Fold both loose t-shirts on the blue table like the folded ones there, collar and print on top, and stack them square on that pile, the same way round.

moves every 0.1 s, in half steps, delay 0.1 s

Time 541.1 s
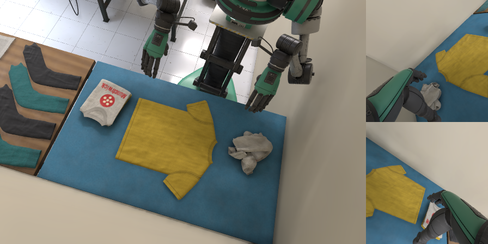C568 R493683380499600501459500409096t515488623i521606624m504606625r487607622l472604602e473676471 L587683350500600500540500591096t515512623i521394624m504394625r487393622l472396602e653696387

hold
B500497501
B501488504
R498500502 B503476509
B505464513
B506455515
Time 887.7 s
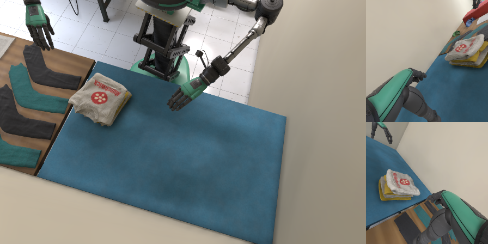C568 R372703419508595471525470408096t515488623i521605625m504606626r487607621l472603603e370676537 L518710354470593480577536552096t515512623i521394624m504394625r488393622l472396602e605659438

R493502507 L514506500
L504502499500500502500
hold
hold
hold
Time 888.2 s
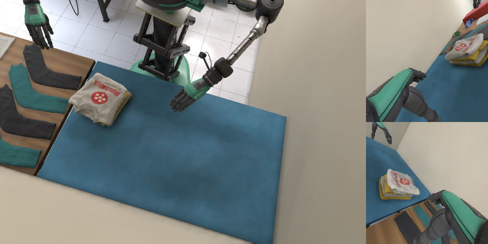C568 R371703420509595470526469409096t515488623i521605625m504606626r487607621l472603603e370675538 L519711354469593479577538552096t515512623i521394624m504394625r488393622l472396602e606659439

hold
hold
hold
hold
hold
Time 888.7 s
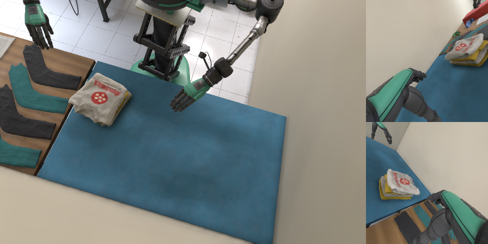C568 R371703420509595470526469409096t515488623i521605625m504606626r487607621l472603603e370676538 L519711354469593479577537552096t515512623i521394624m504394625r488393622l472396602e606659439

hold
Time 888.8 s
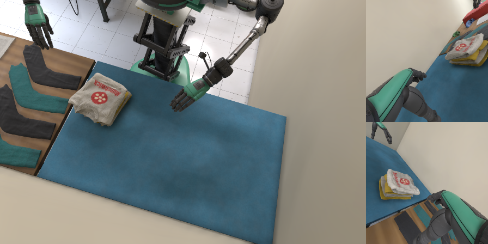C568 R371703420509595470526469409096t515488623i521605625m504606626r487607621l472603603e370676538 L519711354469593479577537552096t515512623i521394624m504394625r488393622l472396602e606659439

hold
hold
hold
hold
hold
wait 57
done
